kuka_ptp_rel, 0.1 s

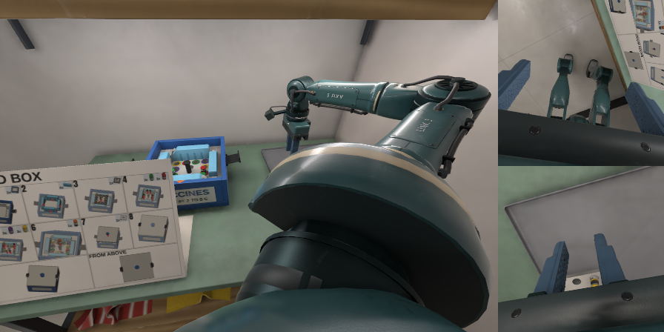R joints 69 115 -75 99 -83 84 -56, 227 -619 954, 0 -1 -100, 65 -76 1, 31. L joints 114 22 -78 76 108 -115 60, 470 103 1190, 0 0 -100, 0 -100 0, 110. Torso joints 368. Base. Head -59 38. Camera 74 -74 1309, 41 -68 -61, -86 -51 0

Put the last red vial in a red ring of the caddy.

R: PTP_REL {A1 1.36, A2 2.17, A3 -1.70, A4 -1.42, A5 -0.03, A6 0.14, A7 -3.59}
L: PTP_REL {A1 0.06, A2 -0.05, A3 0.01, A4 -0.10, A5 0.02, A6 -0.06, A7 -0.02}
